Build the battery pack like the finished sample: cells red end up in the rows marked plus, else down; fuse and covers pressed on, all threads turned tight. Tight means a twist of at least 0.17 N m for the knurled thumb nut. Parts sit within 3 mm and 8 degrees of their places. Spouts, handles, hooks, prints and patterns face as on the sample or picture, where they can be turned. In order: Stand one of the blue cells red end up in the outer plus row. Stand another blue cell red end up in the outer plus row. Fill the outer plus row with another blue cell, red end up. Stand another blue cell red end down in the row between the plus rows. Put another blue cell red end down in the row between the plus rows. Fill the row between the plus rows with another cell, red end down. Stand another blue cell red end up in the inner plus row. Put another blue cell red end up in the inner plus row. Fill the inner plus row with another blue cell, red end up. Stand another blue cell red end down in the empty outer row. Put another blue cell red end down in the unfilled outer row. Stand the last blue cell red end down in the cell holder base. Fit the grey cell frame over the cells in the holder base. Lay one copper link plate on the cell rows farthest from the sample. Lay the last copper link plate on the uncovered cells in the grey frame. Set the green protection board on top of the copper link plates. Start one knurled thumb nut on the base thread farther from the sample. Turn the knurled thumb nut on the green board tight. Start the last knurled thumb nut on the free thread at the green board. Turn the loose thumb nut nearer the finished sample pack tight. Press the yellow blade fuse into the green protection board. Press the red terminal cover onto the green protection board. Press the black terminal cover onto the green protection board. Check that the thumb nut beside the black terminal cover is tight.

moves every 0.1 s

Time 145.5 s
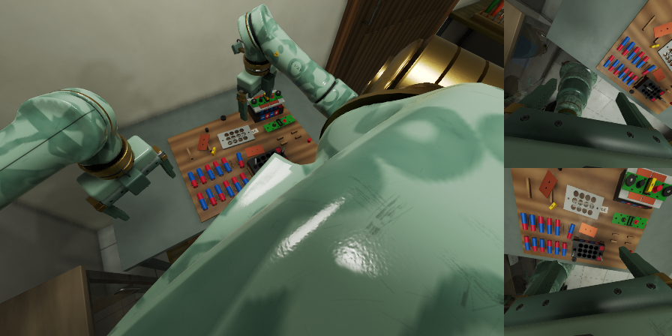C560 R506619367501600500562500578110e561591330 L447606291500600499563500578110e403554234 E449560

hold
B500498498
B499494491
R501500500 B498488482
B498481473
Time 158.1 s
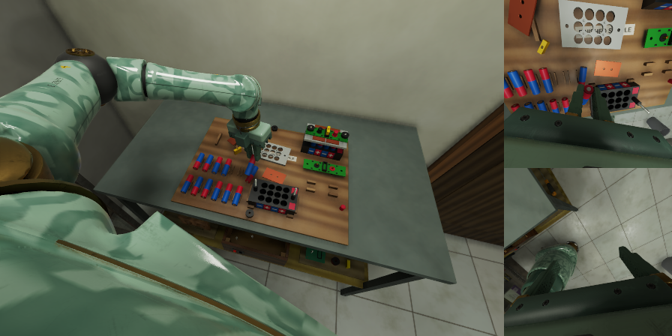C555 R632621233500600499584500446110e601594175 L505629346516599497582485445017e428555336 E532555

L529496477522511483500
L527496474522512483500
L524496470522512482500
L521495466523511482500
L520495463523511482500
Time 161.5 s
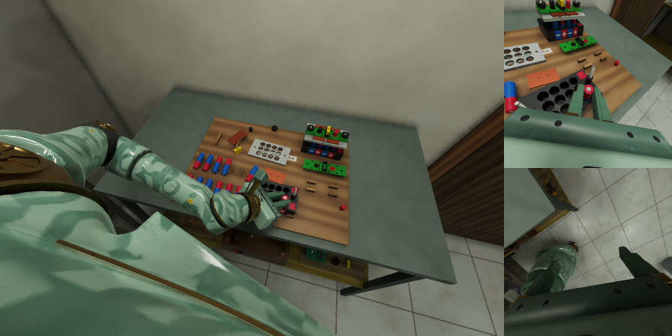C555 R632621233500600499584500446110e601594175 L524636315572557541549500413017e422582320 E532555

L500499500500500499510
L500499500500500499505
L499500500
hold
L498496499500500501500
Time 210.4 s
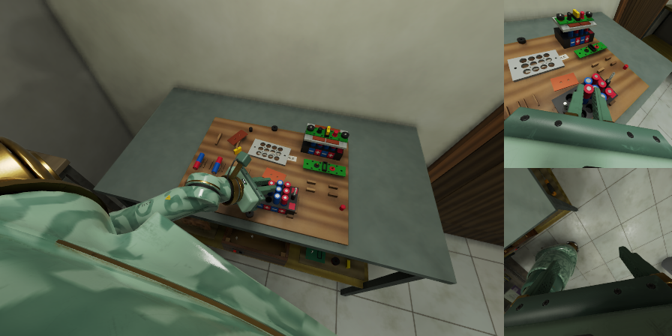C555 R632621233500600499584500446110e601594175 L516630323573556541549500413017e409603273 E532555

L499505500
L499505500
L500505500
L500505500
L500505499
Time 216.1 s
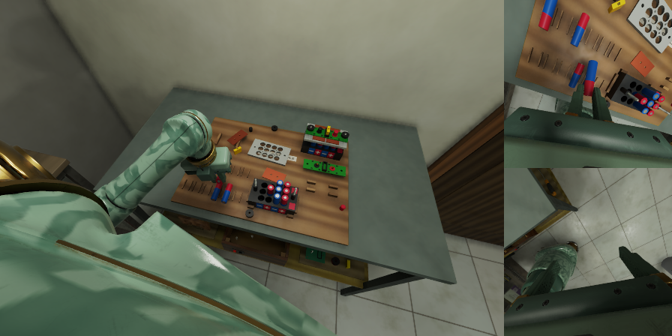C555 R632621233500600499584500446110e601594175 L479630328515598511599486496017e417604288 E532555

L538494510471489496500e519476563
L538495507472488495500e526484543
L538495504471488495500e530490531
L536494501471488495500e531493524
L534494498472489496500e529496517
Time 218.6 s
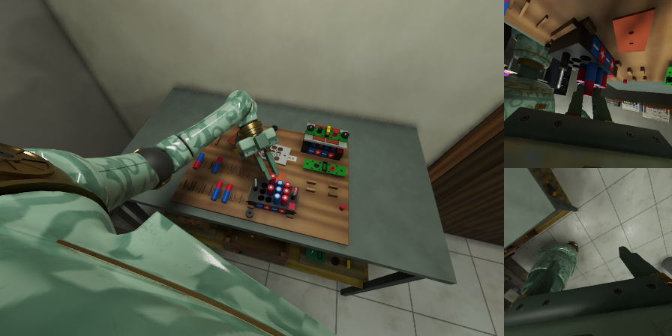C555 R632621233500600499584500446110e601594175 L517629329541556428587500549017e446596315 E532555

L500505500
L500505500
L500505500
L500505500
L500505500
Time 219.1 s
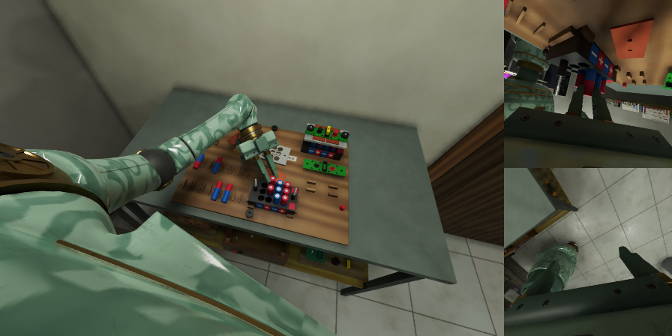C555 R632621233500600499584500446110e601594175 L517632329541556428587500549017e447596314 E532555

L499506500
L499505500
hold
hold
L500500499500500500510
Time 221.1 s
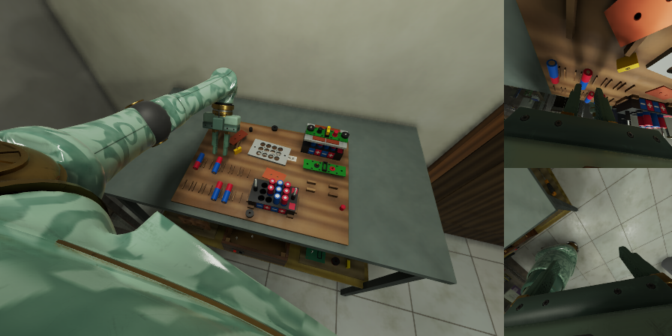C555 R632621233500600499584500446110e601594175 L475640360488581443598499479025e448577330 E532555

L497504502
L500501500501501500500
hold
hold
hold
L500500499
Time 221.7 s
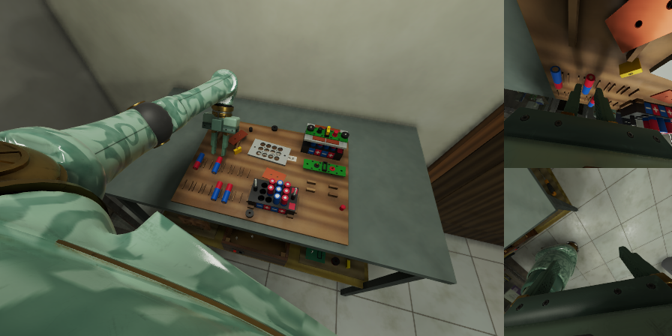C555 R632621233500600499584500446110e601594175 L473642362485583446597500474025e449578330 E532555

hold
hold
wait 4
L500503499
L500507499
L500511498
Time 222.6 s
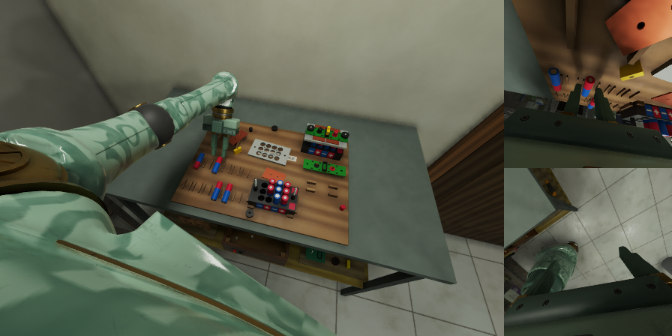C555 R632621233500600499584500446110e601594175 L473645361485583446597500474025e449578329 E532555

L500513498
L500512498
L500509499
hold
L500501500501501500475
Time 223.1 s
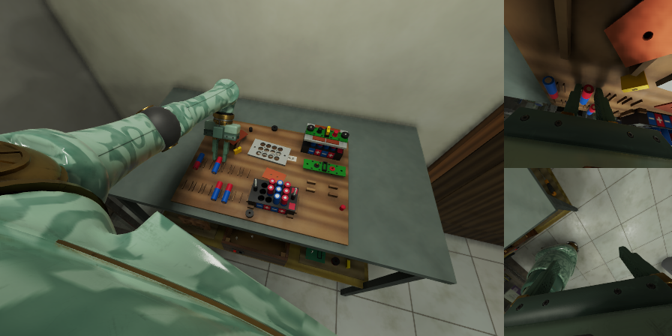C555 R632621233500600499584500446110e601594175 L473649361485583446597500474025e453580328 E532555

hold
L500500499500500500500
hold
L500498500
L500490499501500499500
L501480498502500498500
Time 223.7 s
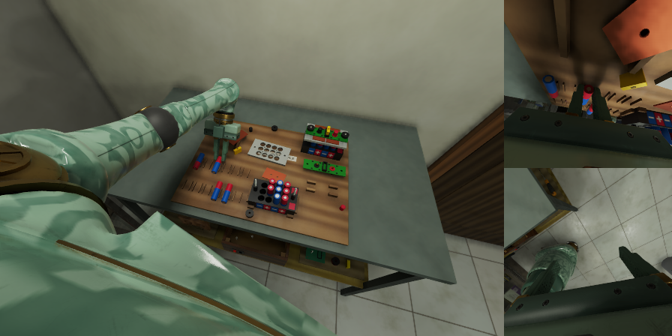C555 R632621233500600499584500446110e601594175 L474648360485584447596500473017e450580328 E532555

L505469495504502496500
L509460490507504494500
L512453486510505492500
L514449482511506491500
L517452477514507488500e465489495
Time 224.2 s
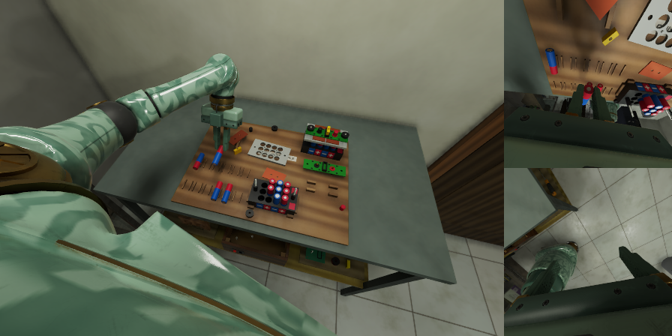C555 R633621233500600499584500446110e601594175 L479626355492592462594494465017e429575328 E532555

L520460472517509485500e468499488
L521476467520511484500e473511481
L521491466521511483500e478521474
L522501466521511482500e482530467
L523506468522511482500e487535460
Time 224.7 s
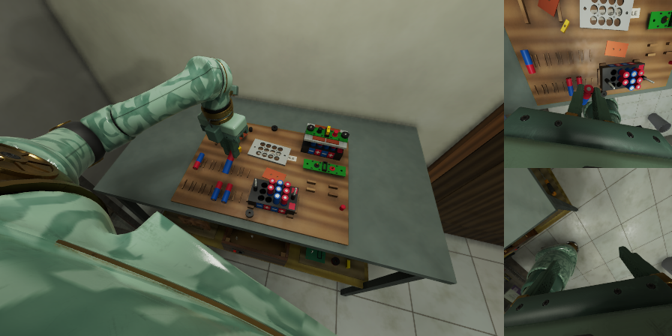C555 R632621233500600499584500446110e601594175 L488615339514599494583485446017e415582316 E532555

L525507471522511482500e492539453
L526507474522511483500
L528507478523510483500
L529506482523510482500
L530508484523510482500
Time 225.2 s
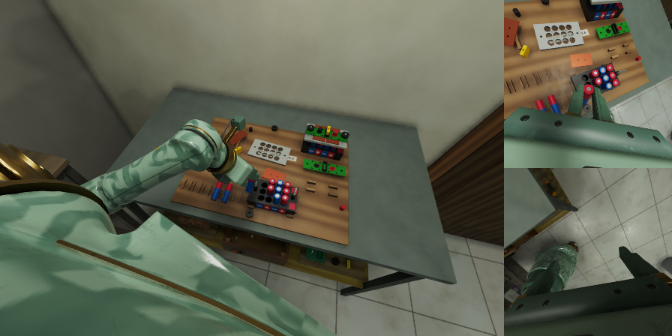C555 R632621233500600499584500446110e601594175 L505620324551581528562488423017e412601288 E532555

L529511485523510483500
L523514487520509486500
L514516491514507489500
L507513495508505494500
L502507498503502498500
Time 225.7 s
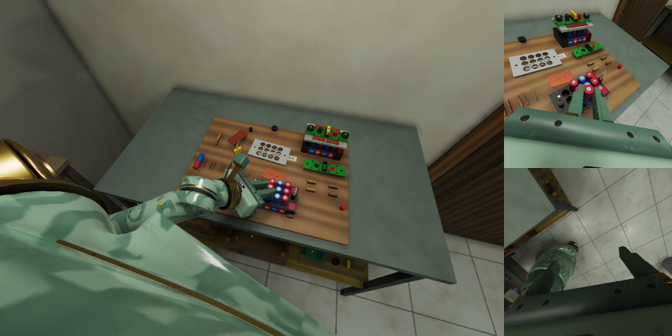C555 R632621233500600499584500446110e601594175 L515626318572557541550499413017e407603271 E532555

hold
hold
hold
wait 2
L500501499
L499502499
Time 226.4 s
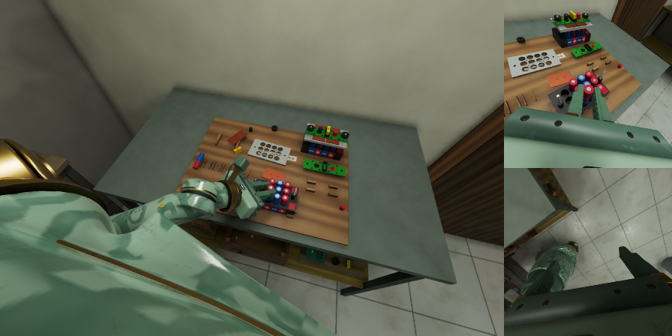C555 R632621233500600499584500446110e601594175 L515627318572556541549500413017e407603271 E532555

L499503499
L499504500
L499505499500500499500
L499505499
L499505500
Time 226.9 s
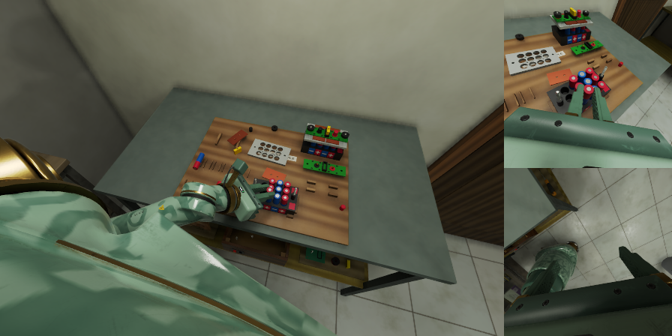C555 R632621233500600499584500446110e601594175 L514630318573555541549499413017e407602270 E532555

L500505500
L500505500
L500505500
L500506499
L500506499
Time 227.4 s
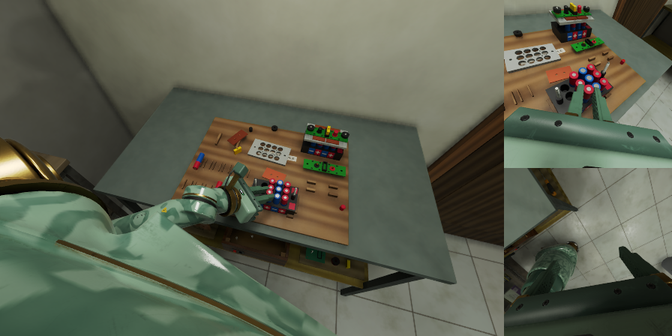C555 R632621233500600499584500446110e601594175 L514633318573555541549499413017e407602269 E532555

L500505500
L500505500
L500505500
L500504500
hold
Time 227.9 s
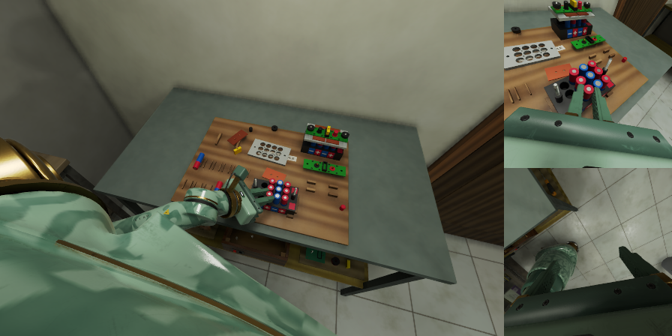C555 R632621233500600499584500446110e601594175 L515635318573555541549499413017e407603269 E532555

hold
L499499500500500500510
L499500500500500500505
L500500499
hold
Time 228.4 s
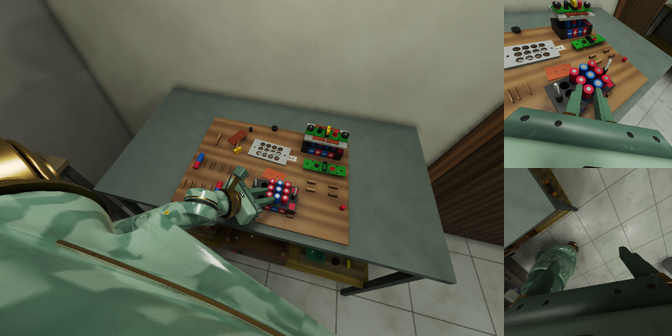C555 R632621233500600499584500446110e601594175 L514635318573555541549499413022e407603269 E532555

hold
L497496499
L494490497
L486492498498494502500
L476499501494486504503
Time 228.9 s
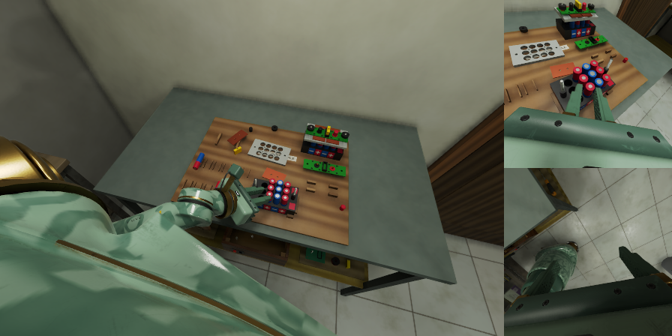C555 R632621233500600499584500446110e601594175 L510633317569558544555498416022e406602266 E532555

L469505503491480506500
L466508504490476508500
L464509505490474509500
L463510505490474508500
L464511504490475508500
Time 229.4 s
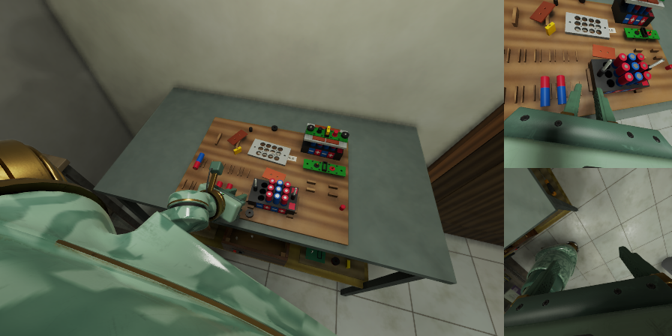C555 R632621233500600499584500446110e601594175 L492637320538574555585495448025e413605247 E532555

L465511504490475508500
L472512503492479507500
L482512501494486505500
L491508501497493503500
hold
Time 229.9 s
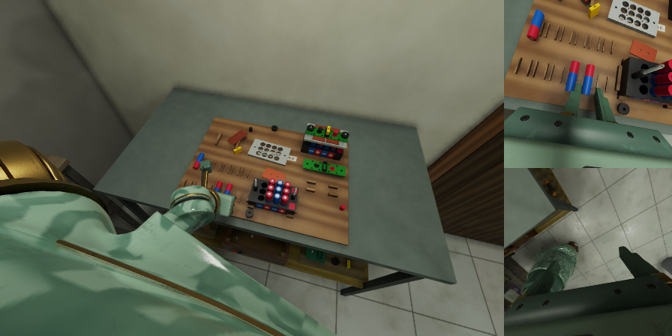C555 R632621233500600499584500446110e601594175 L481642321516583554596499473025e424607238 E532555

hold
L500500499
hold
L500502500
L500505501
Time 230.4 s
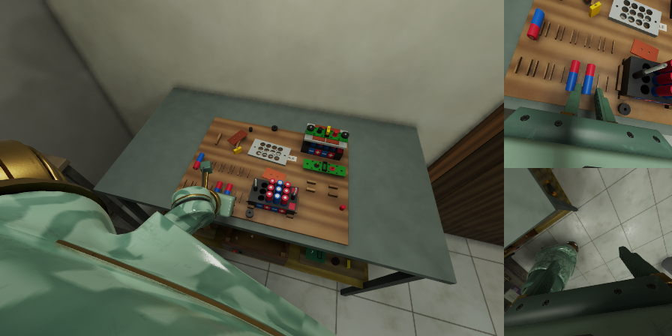C555 R632621233500600499584500446110e601594175 L481643321516583554596500473025e425607238 E532555

L500509502e496500504
L501513502e495500505
L500513501
L500510501
L500505500
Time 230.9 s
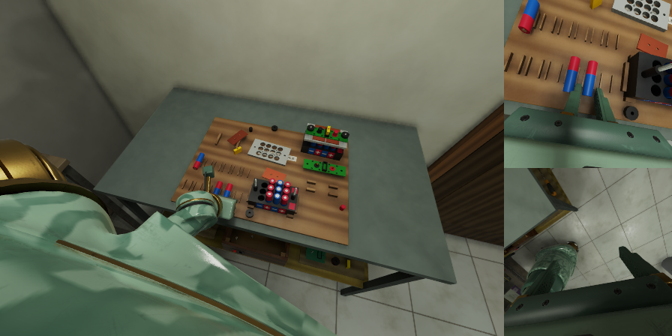C555 R632621233500600499584500446110e601594175 L482649322516583554596500473025e423607240 E532555

L500501500500500500475
L500500500
hold
hold
hold
Le489499512
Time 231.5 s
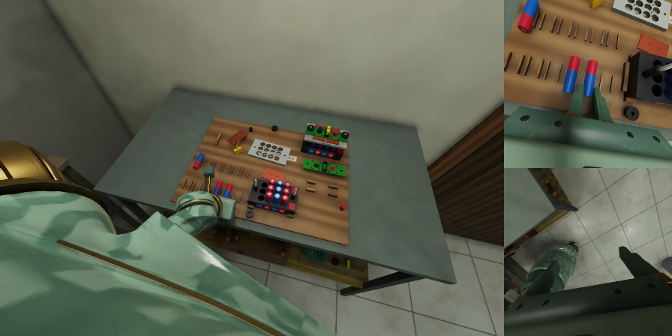C555 R632621233500600499584500446110e601594175 L482649322516583554596500473017e423607240 E532555

Le474497528
L500499501e468494539
L501499501500500499500e470491543
Le473489545
Le477487545
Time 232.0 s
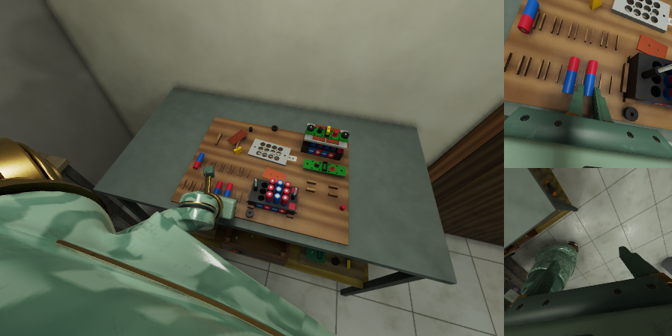C555 R632621233500600499584500446110e601594175 L482649322516583554596499473017e409604260 E532555

L501499500e482485546
L502499500e486484546
Le490484545
Le493483543
L502500500e497482541
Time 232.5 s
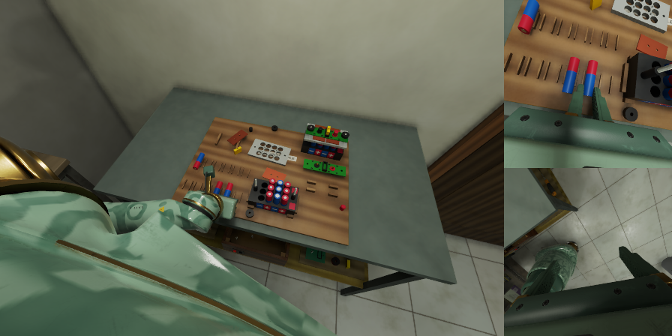C555 R632621233500600499584500446110e601594175 L481649322515583554596500473017e402596284 E532555

L503500500500501499500e500482539
Le502483536
L503497499e503486529
L503490499499500499500e502490517
L504484500496497497500
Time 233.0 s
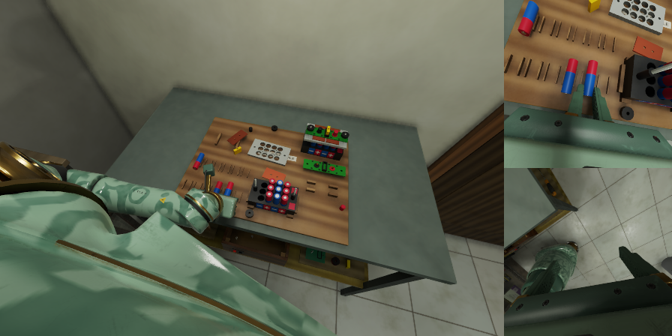C555 R632621233500600499584500446110e601594175 L482647322516583553596499474017e403587300 E532555

L507482501489491493500
L511481501483487490500
L514479501480485489500
L515478501479483488500
L515478501478482487500
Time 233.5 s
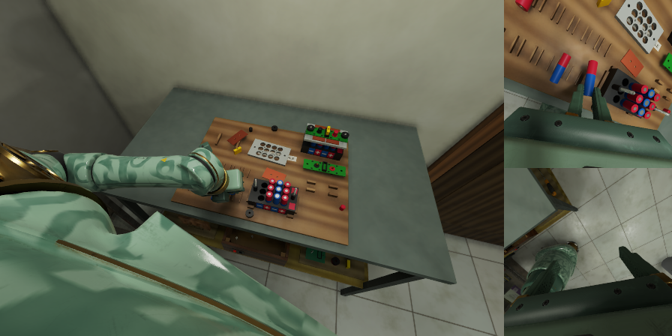C555 R632621233500600499584500446110e601594175 L488636322521594528597476506017e404585304 E532555

L514478501478483487500
L514478501478483487500
L515477501478483487500
L515478501479483488500
L515478501479483487500
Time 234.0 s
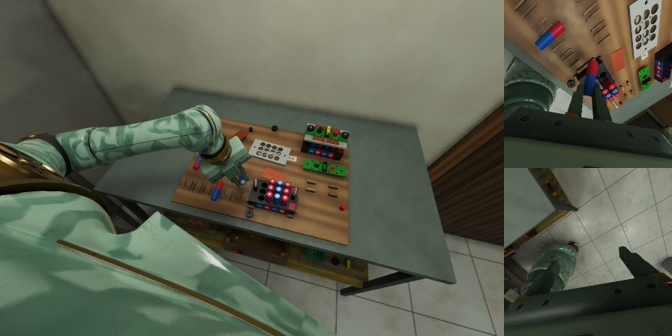C555 R632621233500600499584500446110e601594175 L496624323539592499581467548017e405580310 E532555

L514478501478483487500
L514479501478483487500
L514480501479483487500
L514482501479483488500
L514484501479483488500
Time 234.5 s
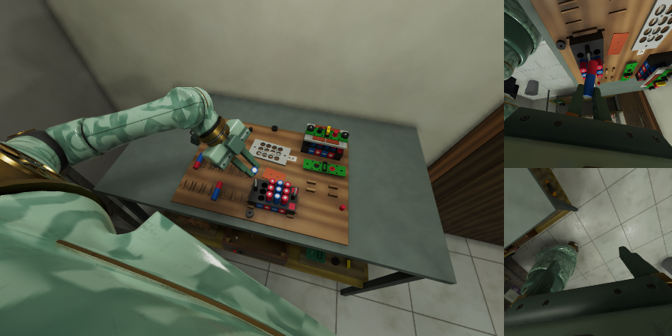C555 R632621233500600499584500446110e601594175 L504613324562576480553478582017e403578310 E532555

L515490501479483487500
L515499501479483487500
L512512502482485489500
L508529501488490493500
L504537500494495496500e508524481
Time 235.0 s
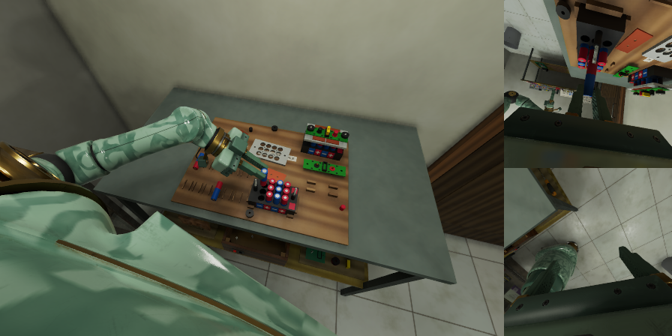C555 R632621233500600499584500446110e601594175 L510617325579557477529499596017e403586303 E532555

L501531500e507518485
L499519500
L499508500
L500502499
hold
hold
